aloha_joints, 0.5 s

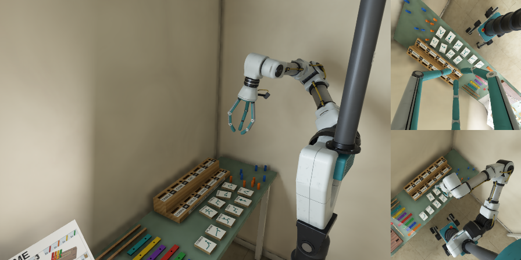R joints 133 45 -86 131 123 -92 -22, 397 -98 473, 18 4 -98, -33 94 -3, 28, tips 0 -20 200, 18 11 200, -18 11 200. Torso joints 392. Base. Camera -147 762 847, 64 -68 -35, -73 -68 0
[2.313, 0.793, -1.509, 2.290, 2.151, -1.613, -0.379, 0.16, 0.000, -0.020, 0.200, 0.018, 0.011, 0.200, -0.018, 0.011, 0.200, 0.392, 0.000, 0.000, 0.000]

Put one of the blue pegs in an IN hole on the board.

[2.153, 1.095, -1.622, 2.369, 1.957, -1.634, -0.731, 0.15, 0.000, -0.020, 0.200, 0.017, 0.010, 0.200, -0.017, 0.010, 0.200, 0.391, 0.000, 0.000, 0.000]
